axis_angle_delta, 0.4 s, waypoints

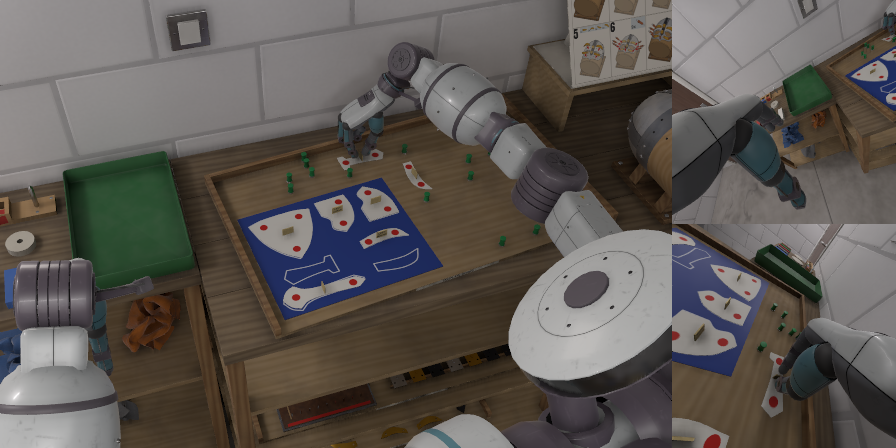R 1017 -140 36, 0 0 -100, 27 96 0, 0, tips 21 43 153, 24 71 156, 9 54 93. L 561 562 310, 0 0 -100, -100 0 0, 119, tips 21 14 152, 30 -130 154, 6 -130 154. Base. Camera -179 544 1221, 61 -32 -72, -45 -89 1

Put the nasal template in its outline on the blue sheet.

right position: 0.0 0.0 -0.2; rotation: 0.52 -0.80 0.30 0.1; thumb: 0.0 0.5 0.0; index: 0.1 -0.8 -0.1; middle: 0.0 0.0 0.0
left position: 0.0 0.0 0.0
base: 0.0 0.0 0.0
